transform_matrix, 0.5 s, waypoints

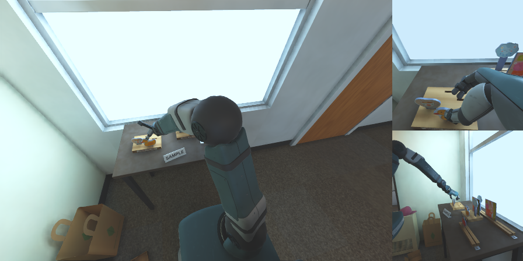R 575 320 105, 6 64 -77, 94 -29 -17, 33, tips 15 23 125, 24 71 126, 7 71 125. Camera 19 157 664, 69 -15 -71, -21 -98 0
matrix: 0.332 0.941 0.064 0.575 0.712 -0.294 0.637 0.320 0.619 -0.166 -0.768 0.105; gripper: 0.033; thumb: 0.015 0.023 0.125; index: 0.024 0.071 0.126; middle: 0.007 0.071 0.125

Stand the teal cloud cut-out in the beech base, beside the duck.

matrix: 0.365 0.924 0.114 0.699 0.793 -0.373 0.483 0.193 0.489 -0.086 -0.868 0.187; gripper: 0.034; middle: 0.007 0.072 0.125
